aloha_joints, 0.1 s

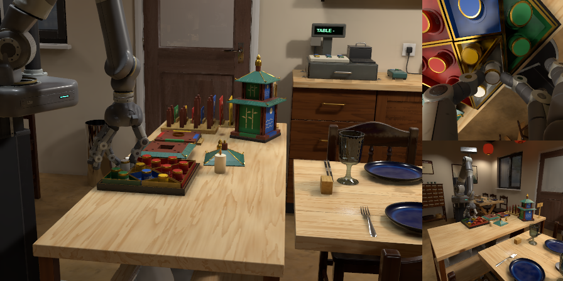R joints -44 27 -16 141 25 17 117, 350 157 60, 0 0 -100, -50 -87 0, 24, tips 0 -25 175, 30 94 176, 0 22 178, -30 95 176. Torso joints 817. Base. Camera 1417 -949 515, -54 80 -25, 83 56 2
[-0.763, 0.474, -0.277, 2.464, 0.438, 0.296, 2.037, 0.16, 0.000, -0.025, 0.175, 0.030, 0.094, 0.176, 0.000, 0.022, 0.178, -0.030, 0.095, 0.176, 0.817, 0.000, 0.000, 0.000]

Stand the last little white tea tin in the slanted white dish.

[-0.746, 0.485, -0.260, 2.463, 0.454, 0.279, 2.029, 0.06, 0.000, -0.014, 0.172, 0.030, 0.094, 0.176, 0.000, 0.006, 0.172, -0.030, 0.095, 0.176, 0.817, 0.000, 0.000, 0.000]
